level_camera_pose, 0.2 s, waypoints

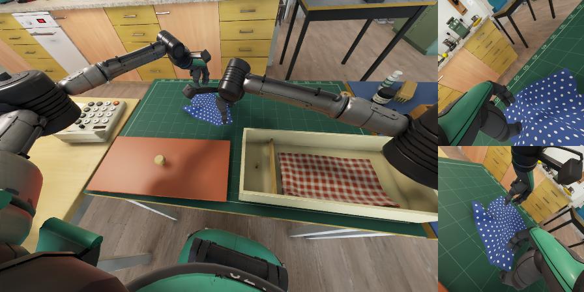R -11 375 388, -1 100 0, -13 0 99, 44, tips 15 15 125, 24 75 125, 6 74 125, -10 40 66, -21 39 60. L -100 376 568, -1 100 0, -39 0 -92, 39, tips 15 -20 124, 24 -75 126, 7 -74 125, -10 -40 66, -22 -39 60. Base. Camera 420, -6 83 55, 100 7 0
R497594347499600500487500599044t500500500i500500500m500500500r500500500l500500500 L475594392499600500461500408039t500500500i500500500m500500500r500500500l500500500 B500500500

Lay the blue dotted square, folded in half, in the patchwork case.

R503591348499600499492501600044t500501500i500502500m500502500 L470592383499600500461499408044t500503500i500498500m500498500l500499500
